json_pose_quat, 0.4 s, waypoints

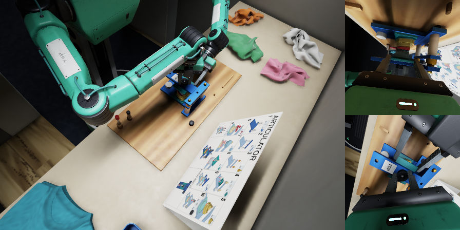R 536 0 933, 0 0 -100, 77 64 0, 30. L 535 41 909, 0 -88 -47, 100 0 1, 65. Base. Camera 805 -487 1612, -26 42 -87, 77 63 7
{"right": {"position": [0.536, 0.000, 0.933], "rotation": [0.000, -0.422, -0.906, 0.000], "gripper": 0.030}, "left": {"position": [0.535, 0.041, 0.909], "rotation": [0.367, 0.606, 0.605, -0.363], "gripper": 0.065}, "base": [0.000, 0.000, 0.000]}

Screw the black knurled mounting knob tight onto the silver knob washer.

{"right": {"position": [0.536, 0.001, 0.932], "rotation": [0.001, -0.465, -0.885, -0.001], "gripper": 0.000}, "left": {"rotation": [0.368, 0.603, 0.607, -0.363], "gripper": 0.055}}
